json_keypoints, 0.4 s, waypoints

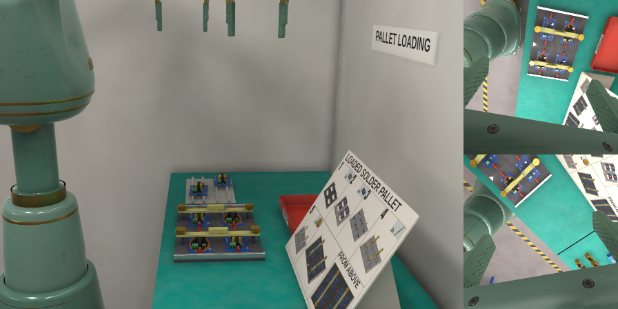R 515 -72 550, 0 0 -100, 84 -55 0, 110. L 369 188 548, 0 0 -100, 99 -15 0, 110. Base. Camera 262 -1253 611, 16 95 -28, 99 -16 1
{"right": {"points": [514.9, -71.6, 669.6, 460.5, -36.6, 549.5, 569.4, -107.5, 549.8]}, "left": {"points": [369.3, 188.3, 668.4, 433.1, 178.8, 548.2, 304.5, 197.7, 548.7]}, "base": [0.0, 0.0, 0.000]}

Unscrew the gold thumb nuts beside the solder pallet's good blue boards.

{"right": {"points": [515.0, -71.9, 573.2, 460.5, -36.9, 453.0, 569.4, -107.9, 453.3]}, "left": {"points": [369.1, 188.1, 572.3, 432.8, 178.5, 452.0, 304.2, 197.6, 452.6]}, "base": [0.0, -0.2, 0.000]}
